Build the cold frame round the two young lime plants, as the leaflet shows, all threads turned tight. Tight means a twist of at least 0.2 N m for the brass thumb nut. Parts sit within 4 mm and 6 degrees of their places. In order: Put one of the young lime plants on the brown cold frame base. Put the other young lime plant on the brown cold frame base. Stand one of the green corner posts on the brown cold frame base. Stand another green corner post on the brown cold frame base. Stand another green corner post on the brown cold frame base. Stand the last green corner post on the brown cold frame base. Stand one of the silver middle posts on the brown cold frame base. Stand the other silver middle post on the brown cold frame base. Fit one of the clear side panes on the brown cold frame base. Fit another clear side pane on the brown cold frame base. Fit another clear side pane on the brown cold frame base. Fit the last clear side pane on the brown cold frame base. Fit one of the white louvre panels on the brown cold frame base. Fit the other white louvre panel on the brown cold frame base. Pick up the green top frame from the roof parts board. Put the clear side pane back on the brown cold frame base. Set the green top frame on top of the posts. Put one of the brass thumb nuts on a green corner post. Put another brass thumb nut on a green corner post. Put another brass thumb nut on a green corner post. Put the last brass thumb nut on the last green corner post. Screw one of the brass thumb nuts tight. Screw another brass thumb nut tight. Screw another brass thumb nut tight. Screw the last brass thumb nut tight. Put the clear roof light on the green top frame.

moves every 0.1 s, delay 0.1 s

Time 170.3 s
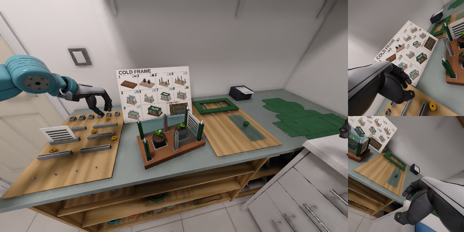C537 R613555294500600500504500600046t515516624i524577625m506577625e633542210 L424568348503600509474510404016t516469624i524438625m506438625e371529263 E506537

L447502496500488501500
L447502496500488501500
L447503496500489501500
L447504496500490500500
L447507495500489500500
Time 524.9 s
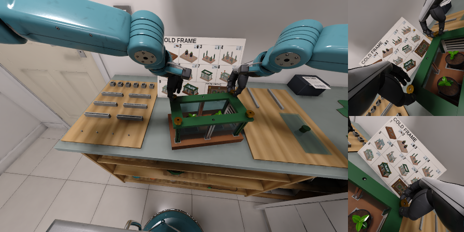C549 R558570343500600500505500600015t511533624i525561625m506565625e611514269 L499566336500600500464500407033t515477625i524429626m506429625e419504298 E506549

Rt511526490i497488496m499485494
Rt512527489i497487495m499485493
Rt513527489
R502499500500503500500i496487495
R502499500500514500500t513527489
R501499500500525500500
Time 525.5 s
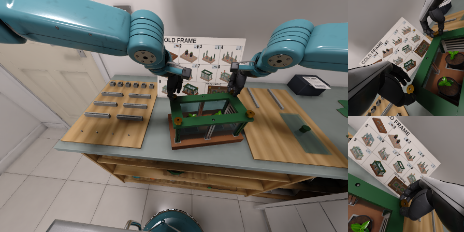C549 R558570343500600500517500599014t509533623i526560625m506565625e609513270 L499566336500600500464500407033t515477625i524429626m506429625e419504298 E506549

R501499500500520500500t515527488m499484493
hold
hold
Rt518527489
hold
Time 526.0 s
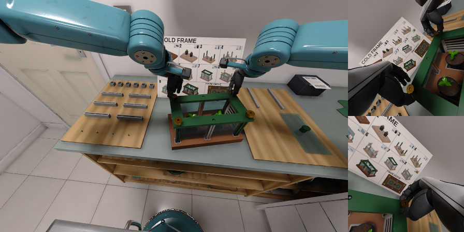C549 R557570343499600501539500592014t508533623i525559625m506566625e605512273 L499566336500600500464500407033t515477625i524429626m506429625e419504298 E506549

R503499500499509500500e493494503
R503500499499521500500t507526488i496486494m500481492
R502501498499523499500t493517492i498490496m500486494
Rt492509496m500490496 L500500499
R499501496499504500500i499491497
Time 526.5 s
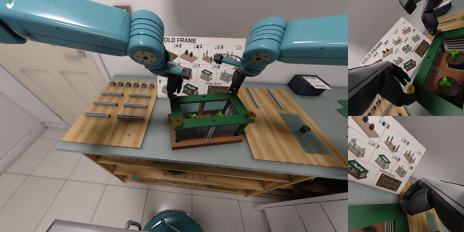C549 R558570344500600501555499583000t527550618i522554623m506558623e600510276 L499566336500600500464500407033t515477625i524429626m506429625e419504297 E506549

Rt493510495
Rt493511495i498489496m499489496
R500499499500500500500i498488495
hold
Rt493511495i499486495m499489495
